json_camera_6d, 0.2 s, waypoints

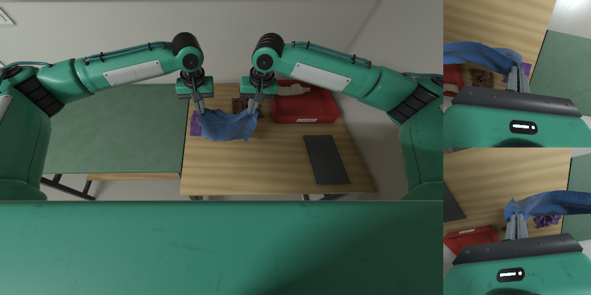R 107 -137 623, -5 49 87, -100 -3 -4, 3. L -75 -137 621, 5 50 87, -100 4 4, 3. Base. Head 0 60. Camera 815, 0 -50 -87
{"right": {"position": [0.107, -0.137, 0.623], "rotation": [-0.002, 0.871, -0.492, -0.999, -0.027, -0.044], "gripper": 0.003}, "left": {"position": [-0.075, -0.137, 0.621], "rotation": [0.013, 0.867, -0.498, -0.998, 0.038, 0.041], "gripper": 0.003}, "base": [0.000, 0.000, 0.000], "head": [-0.001, 1.046]}

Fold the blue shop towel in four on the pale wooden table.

{"right": {"position": [0.107, -0.137, 0.624], "rotation": [-0.001, 0.871, -0.492, -0.999, -0.026, -0.044], "gripper": 0.005}, "left": {"position": [-0.076, -0.136, 0.621], "rotation": [0.016, 0.868, -0.497, -0.998, 0.041, 0.039], "gripper": 0.004}, "base": [-0.001, 0.001, 0.001], "head": [0.001, 1.046]}
